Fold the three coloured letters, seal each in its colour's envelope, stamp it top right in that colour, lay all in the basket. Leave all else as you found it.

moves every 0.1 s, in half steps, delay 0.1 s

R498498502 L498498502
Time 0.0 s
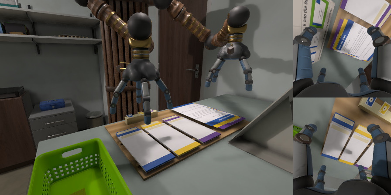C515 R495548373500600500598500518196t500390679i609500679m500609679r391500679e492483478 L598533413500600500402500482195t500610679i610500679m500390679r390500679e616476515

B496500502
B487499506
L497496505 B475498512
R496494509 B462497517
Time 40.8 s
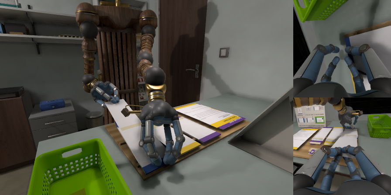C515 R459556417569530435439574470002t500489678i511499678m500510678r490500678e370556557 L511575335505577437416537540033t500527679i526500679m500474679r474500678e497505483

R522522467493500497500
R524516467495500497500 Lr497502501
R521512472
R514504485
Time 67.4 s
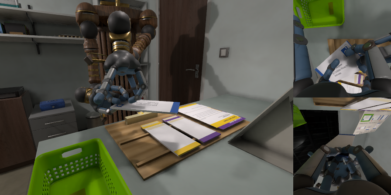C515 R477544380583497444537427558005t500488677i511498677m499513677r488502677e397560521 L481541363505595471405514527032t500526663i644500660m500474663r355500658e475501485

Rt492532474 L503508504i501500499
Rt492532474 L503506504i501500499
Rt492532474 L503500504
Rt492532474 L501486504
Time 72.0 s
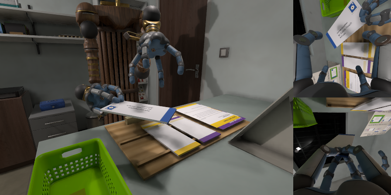C515 R472543371573502432548427550005t500488677i511498676m499513677r488502677e398560520 L510519382505583445407524529164t500593679i589500679m500409679r411500679e492524498

R460488428508540509500t492532474 L549516578485526464500t500493500i488500500m500511500r512500500
R460488430508540509500t492532474e535494471 L545518575487526464500t500492500i488500500m500511500r512500500
R463486432506540509500t492532474e545490467 L542518573489524463500t500492500i488500500m500511500r512500500
R465488431506538509500t492532474e552486462 L538518572489522465500t500491500i488500500m500511500r512500500
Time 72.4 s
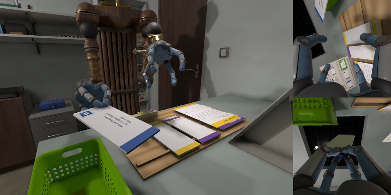C515 R462541354551510415564429530005t500488677i511498676m499513677r488502677e402559514 L520522399514573434425552541142t500584679i575500679m500423679r425500679e499541517

R467490431510536512500t492532474e560480452 L536520575490518469500t500491500i488500500m500511500r512500500
R475496431517534515500t492532474e570474442 L533522577489514472500t500490500i488500500m500512500r512500500
R489498441524526520500t492532474 L531524580488506478500t500491500i488500500m500512500r512500500
R506504454531514525500t492532474 L528526582487498484500t500489500i488500500m500512500r512500500
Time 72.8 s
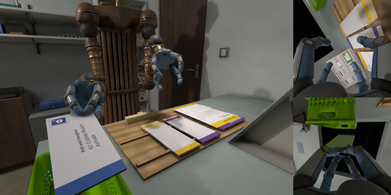C515 R455541338528522407575434507005t500488677i511498677m499513677r488502677e414555504 L529526415521563425445571544117t500573679i561500679m500436679r439500679e503553539

R513512463535506524500t492532474 L524528583484490493500t500488500i488500500m500513500r512500500
R518522468532504520500t492532474 L519530580482482501500t500488500i488500500m500513500r512500500
R518530476523502516500t492532474 L515530579479476510500t500487500i488500500m500513500r512500500
R515534481514500508500t492532474 L513530579479472516500t500487500i488500500m500513500r513500500
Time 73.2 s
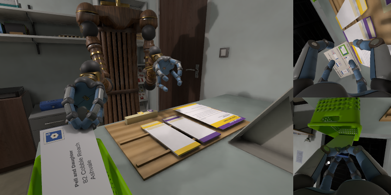C515 R458546330518547414585448490005t500488677i511498677m499513677r488502677e427546490 L534532432530553421443577530087t500558679i546500679m500451679r454500679e505560566

R508530486507500503500t492532474 L513530579477470519500t500487500i488500500m500513500r513500500
R504524491t492532474 L512530577475470519500t500487500i488500500m500514500r512500500
R504512497500500502500t492532474 L512530577475472517500t500487499i494500499m500507499r506500499
Rt492532474 L512530577476476513500t500486499i495500499m500506499r504500499
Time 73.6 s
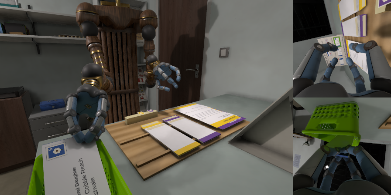C515 R460553327517552416586451487005t500488677i511498677m499513677r488502677e429543486 L538539450541544420429570502055t500541679i532500679m500467680r468500679e507560593

Rt492532474 L513532579479482508500t500494497i491500496m500510496r510500496
Rt492532474 L512532577484486501500t500499500i500500501m500501500r501500500
Rt492532474 L511526567487492496500t500497501i500500501m500500501
Rt492532474 L510520553491496494500t500491497i489500495m500512495r511500495
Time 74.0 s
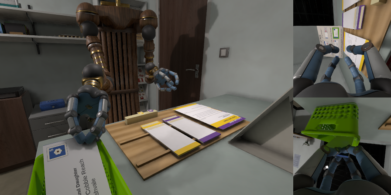C515 R460553327517552416586451487005t500488677i511498677m499513677r488502677e430543486 L541545466549535420426566483041t500533678i528500678m500473678r474500677e506554619

Rt492532474 L504512532t500500501i500500501m500499500r499500501
Rt492532474 Lt500500501
Rt492532474 L500500502i507500503m500493503r493500503
Rt492532474 L500500500
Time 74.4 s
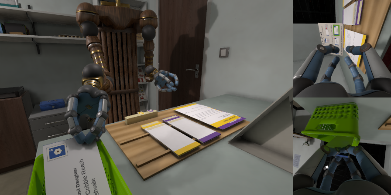C515 R460553327517552416586451487005t500488677i511498677m499513677r488502677e430543485 L542547472551531420428567480037t500530679i527500679m500473678r474500678e505549630

Rt492532474
Rt492532474
Rt492532474
R498498500t492532474 L496500503
Rt492532474
Rt492532474
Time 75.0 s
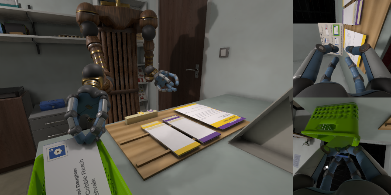C515 R460553327517552416586451487005t500488677i511498677m499513677r488502677e430543485 L542548472551531420428567480038t500529679i529500679m500471679r472500679e504549630

Rt492532474
Rt492532474
Rt496521486i475514482m513473481r527486481
Rt499504498i496503498m503495498r505497498
Rt500499500i501500500m500501500r499500500
Rt500499500i501500500m500501500
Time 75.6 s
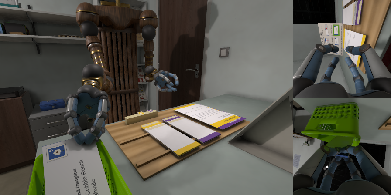C515 R460553327517552416586451487007t500487678i512498677m499513677r487503677e430543485 L542548472551531420428567480038t500529679i529500679m500471679r472500679e504549630

Rt500499499i502501499m501501499r499499499
Rt500499499i502501499m501502499r499499499
Rt500492500i509502501m502508500r492498500
Rt500488500i514503502m502513501r487497501
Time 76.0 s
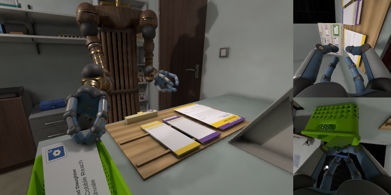C515 R460553327517552416586451487012t500484678i514497677m498516677r485503677e430543485 L542548472551531420428567480038t500529679i529500679m500471679r472500679e504549630

Rt500489501m501511502
Rt500495501i506501501m500505501r494499501
R499500496507502495500
R498508480525508483500
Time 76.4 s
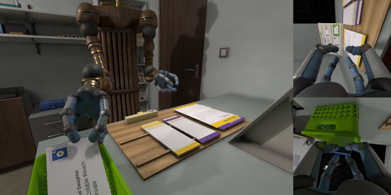C515 R460553327517552416586451487035t500473679i527500678m500527678r473500678e430543485 L542548472551531420428567480038t500529679i529500679m500471679r472500679e504549630

R497514474537508483500
R492516487540498495500
R485514505538488507500
R480508512537484511500
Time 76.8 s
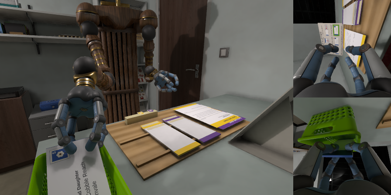C515 R459557323520568430581449473035t500473679i527500679m500527678r473500678e434534474 L542548472551531420428567480038t500529679i529500679m500471679r472500679e504549630

R482500514532484510500e508450444
R483490517520490506500
R486480521509496504500
R486466521
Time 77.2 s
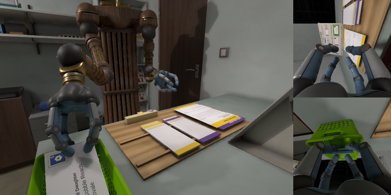C515 R455558327521583448587460472035t500473679i527500679m500527678r473500678e435526464 L542548472551531420428567480038t500529679i529500679m500471679r472500679e504549630

R489462516
R496480509
hold
hold
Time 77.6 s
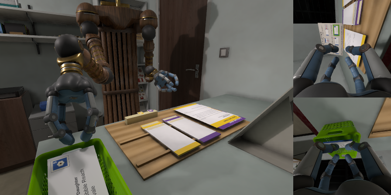C515 R453552330520584449588461471035t500473679i527500679m500527678r473500678e435526465 L542548472551531420428567480038t500529679i529500679m500471679r472500679e504549630

hold
R498496502
hold
R498496502
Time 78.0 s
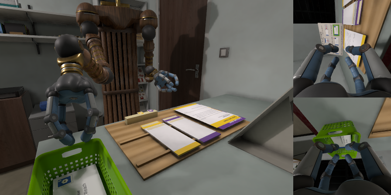C515 R453553330520584450588462471035t500473679i527500679m500527678r473500678e435526464 L542548472551531420428567480038t500529679i529500679m500471679r472500679e504549630

hold
hold
R509476515500502498500t500501500i499500500 L500504502
R520452529501504494500t500503499i497500499m500498499r502500499 L502508502500502498500
R532438543500506492500t500507497i490500496m500490496r510500496 L505512505500506498500e516494509
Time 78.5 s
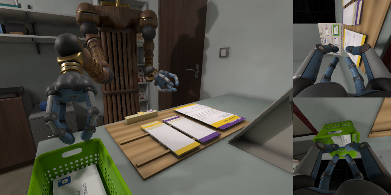C515 R454551331521584449587461471035t500473679i527500679m500527678r473500678e435527465 L542548472551531420428567480038t500529679i529500679m500471679r472500679e504549630

R546438552500506490500t500501500i498500500m500499500r501500500 L507516505500508500500
R564454559498504490500t500505498i493500497m500494497r507500497 L507516505500510502500
R575474561496504489500t500497502i505500503m500504503r496500503e529518547 L507516505500512500500
R581486562494504489500i504500502 L507516505500512500500
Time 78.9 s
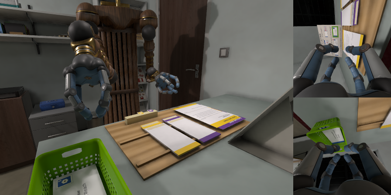C515 R465538342524582448583455468026t500477678i521500677m500522677r477500677e440528471 L543552472546531417427567484038t500529679i529500679m500471679r472500679e508547633

R581490562492504489500 L505516505500512500500
R581492562492504489500 L505514505500512500500
R579492562490504490500t500499500i501500500m500501500 L505514503500512500500
R579492564490504492500e511524557 L504514501500510500500
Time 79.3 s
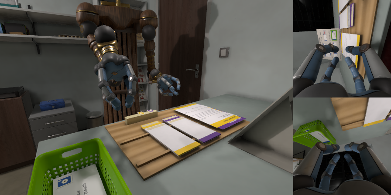C515 R483536355529576442578446468031t500475679i525500679m500525679r475500679e445535484 L545555473539531413426567491038t500529679i529500679m500471679r472500679e513544637

R581492564490504492500e512520555 L504514501498508500500
R582492560490504490500e508518551 L504512501500506500500
R580496558492504489500e507514546 L502512500
R583500553495506487500e511508539 L500512498
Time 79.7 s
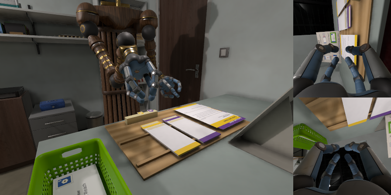C515 R502534368532569435573438470032t500474679i525500679m500526679r475500679e447540496 L546559473533531411426567496038t500529679i529500679m500471679r472500679e518543639

R586508547501508484500e518502531 L500512498
R587514541508510480500e525492524 L500510498500496498500
R590518534512510477500e530486517 L500510498500492500500
R589522528516510477500e533482512 L500510498500490500500
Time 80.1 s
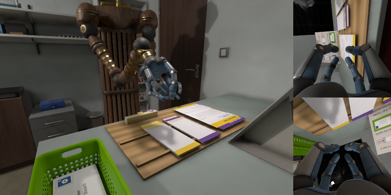C515 R522536378536566434562430465032t500474679i525500679m500526679r475500679e451540504 L547562472534531411426567495038t500529679i529500679m500471679r472500679e516543638

R588524526520510474500e536478507 L497510496500488500500
R588524526521508474500e538474505 L497508496500488500500
R588522526523508473500 L499510496500488500500
R588524526528508474500 L499510496500488500500
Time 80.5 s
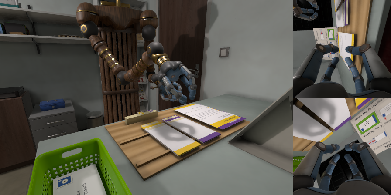C515 R543541384543567440545426450032t500474679i525500679m500526679r475500679e459535506 L547564471541531414427567489038t500529679i529500679m500471679r472500679e508546635

R588524526528508474500 L499508496500488500500
R588522524528508476500 L497508496500490500500
R590522526530508476500 L497508496500492500500
R590522524530510478500 L499508496
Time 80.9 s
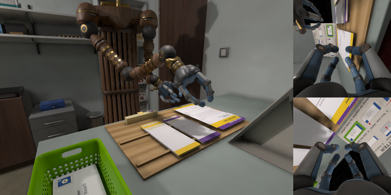C515 R564548390552570451527432432032t500474679i525500679m500526679r475500679e467528505 L548567470549531418428567482038t500529679i529500679m500471679r472500679e502548631

R588524524529510480500e544448488 L499508496500498500500
R581530519525508483500e537448483 L500508498
R572540515520506486500 L500510498
R556550504513504492500 L500508498
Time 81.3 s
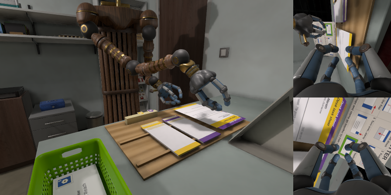C515 R585554395559571462512445417032t500474679i525500679m500526679r475500679e476517502 L548569469550531419428567481038t500529679i529500679m500471679r472500679e500549629

R540556497 L500504498
R529556492502500498500
R519552494 L498500500
R509538496
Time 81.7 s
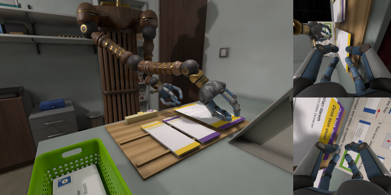C515 R596567395561571465508450414032t500474679i525500679m500526679r475500679e479508494 L549570469550531419428567481038t500529679i529500679m500471679r472500679e500549629

R500528500
R496518499
R494514501
R496506499
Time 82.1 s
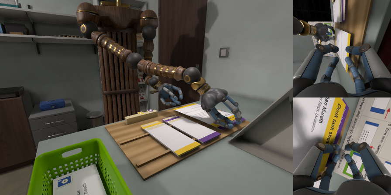C515 R598575395561571465508450414032t500474679i525500679m500526679r475500679e479506489 L549570469550531419428567481038t500529679i529500679m500471679r472500679e500549629

R496502501
hold
hold
hold
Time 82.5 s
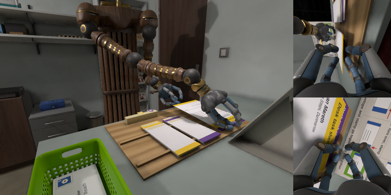C515 R598576394561571465508450414032t500474679i525500679m500526679r475500679e479505488 L549570469550531419428567481038t500529679i529500679m500471679r472500679e500549629

hold
R494498501 L496498501
hold
hold
hold
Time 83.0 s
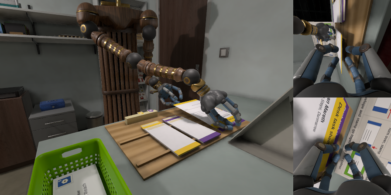C515 R597576394561571465508450414032t500474679i525500679m500526679r475500679e478506489 L548570469550531419428567481038t500529679i529500679m500471679r472500679e500549629

L507506484497500496500t500495500i495500500m500505500r504500500
L517514470495500497500
R496498501 L516510468496500499500t500495500i495500500m500505500r505500500
L512504477t500495500i495500500m500505500r505500500
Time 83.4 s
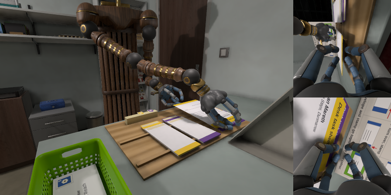C515 R597576394561571465508450414032t500474679i525500679m500526679r475500679e478506489 L551572465551529419429567479031t500525679i526500679m500474679r474500679e499551625

L506500489t500495500i495500500m500505500r505500500
Lt500495500i495500500m500505500r505500500
Lt500495500i495500500m500505500r505500500
Lt500495500i495500500m500505500r505500500
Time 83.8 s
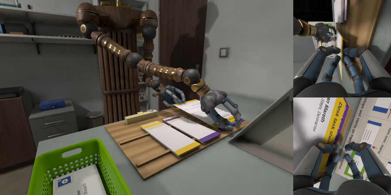C515 R597576394561571465508450414032t500474679i525500679m500526679r475500679e478506489 L553573462551528419429567479020t500519679i520500679m500480679r479500679e500552622

Lt500494500i494500500m500506500r505500500
Lt500494500i494500500m500506500r506500500
Lt500494500i494500500m500506500r506500500
Lt500499499i494500499r506500499
